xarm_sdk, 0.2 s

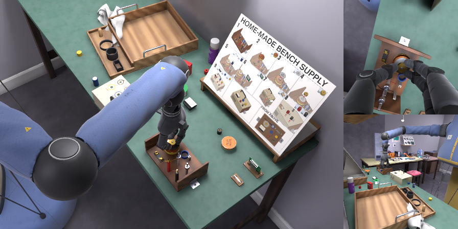R 756 -322 68, 0 0 -100, 76 65 0, 13, tips 0 -18 177, 15 17 177, -15 18 178. Base. Camera 608 -994 1159, 13 58 -80, 98 -22 0
arm.set_servo_cartesian([756.1, -322.2, 68.2, 179.9, -0.2, 130.5])
arm.set_gripper_position(75)
arm.move_thumb(0.0, -18.3, 176.8)
arm.move_index(15.2, 17.4, 177.4)
arm.move_middle(-15.2, 17.7, 178.1)
base.move(0.0, 0.0, 0.0)

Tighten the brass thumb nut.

arm.set_servo_cartesian([756.5, -320.9, 69.6, 180.0, -0.3, 105.5])
arm.set_gripper_position(2)
arm.move_thumb(0.0, -9.9, 173.7)
arm.move_index(15.2, 12.6, 175.7)
arm.move_middle(-15.2, 11.9, 176.1)
base.move(0.1, 0.0, 0.0)
